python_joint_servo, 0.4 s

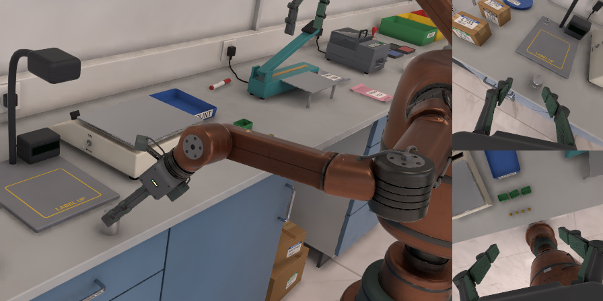R joints 130 31 -87 64 -53 98 -119, 501 96 386, 0 0 -100, 0 -100 0, 138. L joints -43 83 38 102 79 -46 14, 450 784 93, 59 17 -79, 26 -96 -1, 76. Torso joints 358. Camera -293 1509 781, 51 -73 -45, -76 -63 15
right.servo_j([2.260, 0.535, -1.525, 1.124, -0.929, 1.717, -2.070])
right.gripper.move(0.138)
left.servo_j([-0.752, 1.442, 0.670, 1.775, 1.387, -0.808, 0.253])
left.gripper.move(0.076)
torso.move(0.358)

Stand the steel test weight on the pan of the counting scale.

right.servo_j([2.261, 0.536, -1.524, 1.127, -0.929, 1.717, -2.068])
left.servo_j([-0.616, 1.519, 0.386, 1.746, 1.309, -0.655, 0.378])
left.gripper.move(0.070)
